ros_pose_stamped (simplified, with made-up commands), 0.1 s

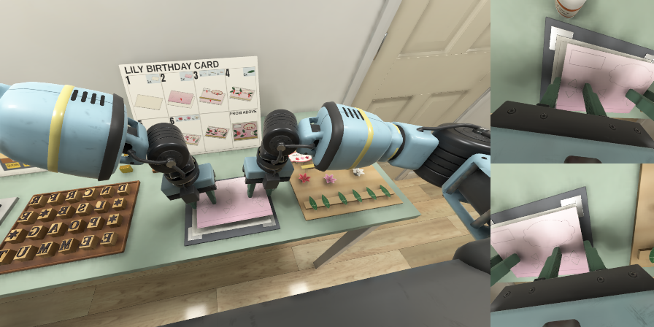R 464 -102 39, 0 14 -99, 0 -99 -14, 43. L 462 53 38, 0 -15 -99, 0 -99 15, 43. Base. Head -10 49. Camera 199 -14 479, 64 -12 -76, -18 -98 0
right_pose: {position: {x: 0.4638, y: -0.1024, z: 0.0392}, orientation: {x: -0.997, y: 0.000, z: 0.001, w: 0.072}}
right_gripper: {position: 0.0433}
left_pose: {position: {x: 0.4617, y: 0.0526, z: 0.0381}, orientation: {x: 0.997, y: 0.001, z: -0.001, w: 0.075}}
left_gripper: {position: 0.0429}
base: {forward: 0.0000, left: 0.0000, turn_left: 0.000}
head: {pan: -0.180, tilt: 0.856}

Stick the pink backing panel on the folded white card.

right_pose: {position: {x: 0.4622, y: -0.0943, z: 0.0321}, orientation: {x: -0.996, y: -0.001, z: 0.000, w: 0.086}}
right_gripper: {position: 0.0402}
left_pose: {position: {x: 0.4605, y: 0.0460, z: 0.0321}, orientation: {x: 0.996, y: -0.002, z: -0.001, w: 0.089}}
left_gripper: {position: 0.0397}
base: {forward: 0.0001, left: -0.0001, turn_left: 0.000}
head: {pan: -0.178, tilt: 0.857}
